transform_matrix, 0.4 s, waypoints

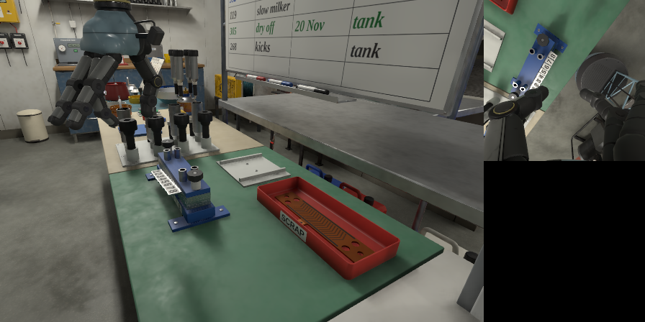R 530 -56 254, 1 0 -100, -92 -39 -1, 59, tips 0 -42 175, 30 124 157, 0 40 178, -30 121 161. Base. Camera 386 -614 380, 56 73 -40, 80 -60 1
matrix: 0.385 -0.923 0.006 0.530 -0.923 -0.385 0.000 -0.056 0.002 -0.006 -1.000 0.254; gripper: 0.059; thumb: 0.000 -0.042 0.175; index: 0.030 0.124 0.157; middle: 0.000 0.040 0.178; ring: -0.030 0.121 0.161
base: 0.000 0.000 0.000

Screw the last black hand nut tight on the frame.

done
